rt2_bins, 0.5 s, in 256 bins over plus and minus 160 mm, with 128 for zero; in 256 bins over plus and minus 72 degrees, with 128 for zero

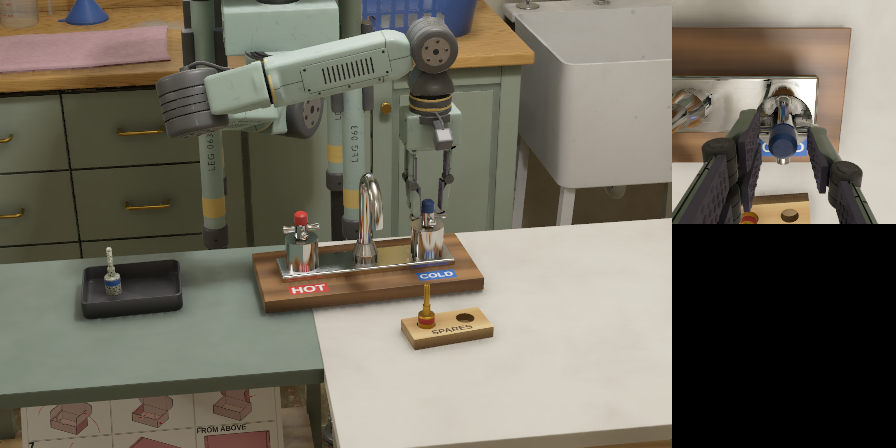R 567 194 130, 0 0 -100, -7 100 0, 34. Camera 2087 -123 838, -89 10 -44, 12 99 -2

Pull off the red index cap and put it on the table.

0 123 123 149 128 128 128 184
